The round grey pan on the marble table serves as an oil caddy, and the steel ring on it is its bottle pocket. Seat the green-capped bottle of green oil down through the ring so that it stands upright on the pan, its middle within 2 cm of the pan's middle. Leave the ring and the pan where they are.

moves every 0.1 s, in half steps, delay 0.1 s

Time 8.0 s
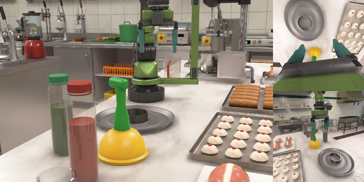C514 R521536513500600500599500488094e515471590

hold
R495500497
R487500493
R471502482496502501500
R454502472493506502500
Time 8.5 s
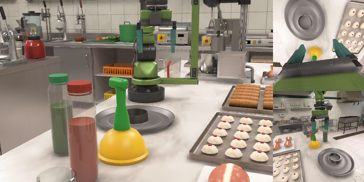C514 R518536511500600499599500487094e514472589

R436504461489510503500
R420504451482512506500
R413504445478514507500
R411502444477514509500
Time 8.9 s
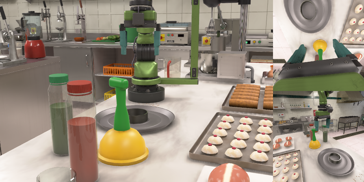C514 R502537501496599487598501478094e511473585

R411502446477514509500
R411506446478516507500
R411506446478516507500
R409506446477514509500
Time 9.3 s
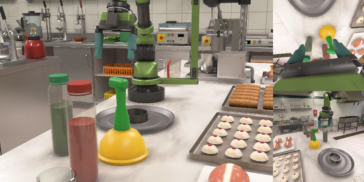C514 R482538489488595472594502467094e508475580

R411508446477514509500
R411510446478516507500
R419510452480514505500
R434510460484508504500
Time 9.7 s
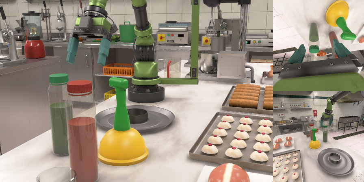C514 R463540477480589459590500456094e503480573

R452508471491504504500
R468504481
R484502490
hold
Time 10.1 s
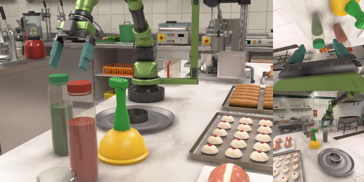C514 R455541472477587456589500455094e499483568

hold
hold
hold
R497510495
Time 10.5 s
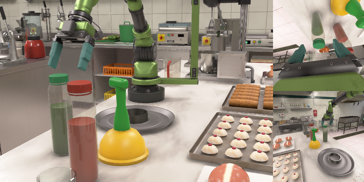C514 R455541472477587456589500455094e499483568

R493524488
R488544476
R481562468
R480568466
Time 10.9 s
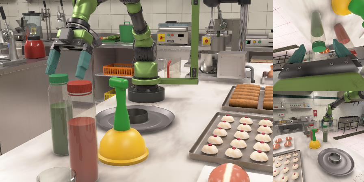C514 R452550467478587456589500455094e497488563

R481562468
R486546476
R491528485
R498512493
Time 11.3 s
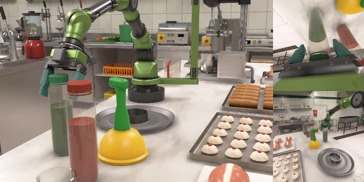C514 R449561462477587456589500455094e494495557

hold
R500500500
hold
R500500500500500500460
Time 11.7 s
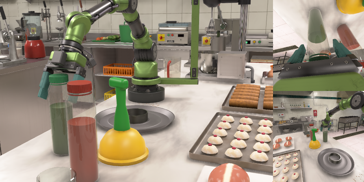C514 R449561462477587456589500455094e494495556

R500500500500500500460
R500500500500500500460
hold
hold
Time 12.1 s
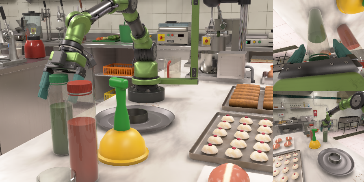C514 R449561462477587456589500455080e494495556

R500500500500500500460
R500500500500500500460
R500500500500500500490
R500498502500500500490
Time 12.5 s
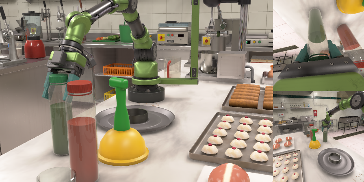C514 R449561462477587456589500455061e494495556

R501490502500500500490
R503476505
R511454513
R522438526
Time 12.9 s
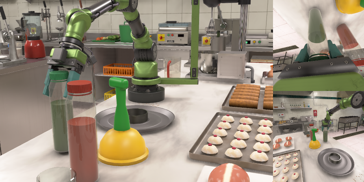C514 R450556463477587456589500455061e495492559

R536436546
R546442561
R557456575
R562472580
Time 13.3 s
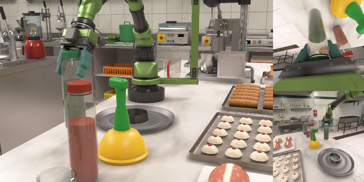C514 R460544476477586455589500455061e502480573

R564488582
R565496585
R567502585
R565504585
